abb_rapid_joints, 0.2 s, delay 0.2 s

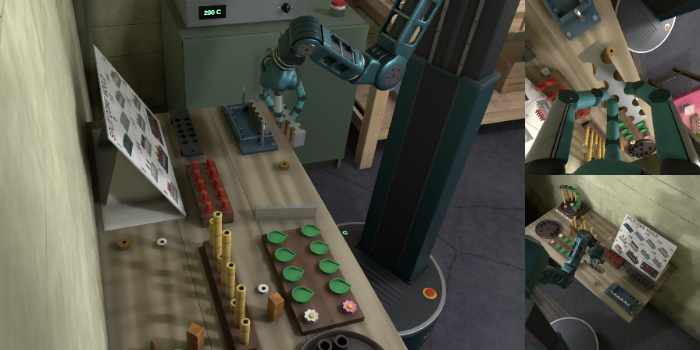R joints 15 16 109 -37 -110 -131, 402 -148 1019, -8 7 -99, -12 99 8, 17, tips 0 -12 149, 22 13 153, -10 6 149. Torso joints 811. Base. Camera 1216 581 1741, -55 -53 -64, -72 69 6
MoveAbsJ [14.6,15.5,109.3,-37.1,-109.8,-131.0], vmax, fine, tool0;
g_MoveTo 16.6;
Set_thumb [0.0,-12.5,148.5];
Set_index [21.9,12.6,153.5];
Set_middle [-10.5,6.0,148.6];
Set_torso [811.4];
Set_base [0.0,0.0,0.0];

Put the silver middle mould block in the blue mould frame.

MoveAbsJ [14.8,15.5,109.8,-37.1,-110.1,-131.5], vmax, fine, tool0;
g_MoveTo 1.8;
Set_thumb [0.0,-4.8,143.7];
Set_index [-3.8,-2.8,138.9];
Set_middle [2.7,-1.3,139.8];
Set_base [1.5,-0.1,-6.1];
